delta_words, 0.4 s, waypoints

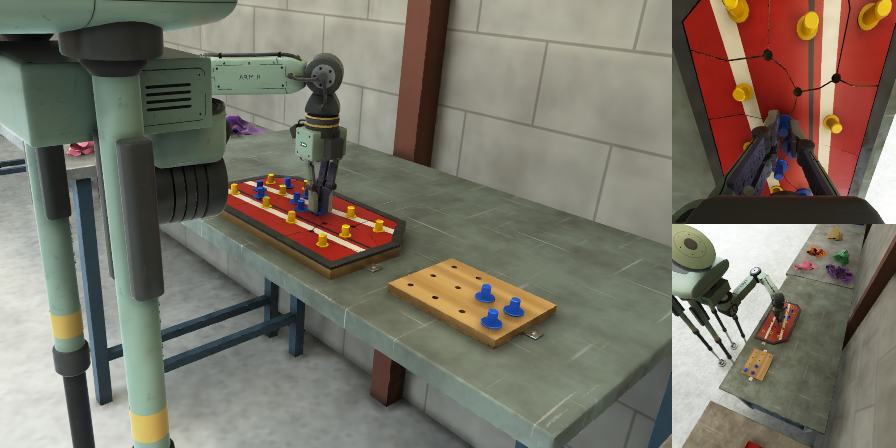R -12 397 1097, 0 100 0, -76 0 -65, 11. Base. Camera 446, 2 37 93, 100 -6 0

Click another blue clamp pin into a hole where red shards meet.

R down 16 tipaway 0 close 11 B501500500
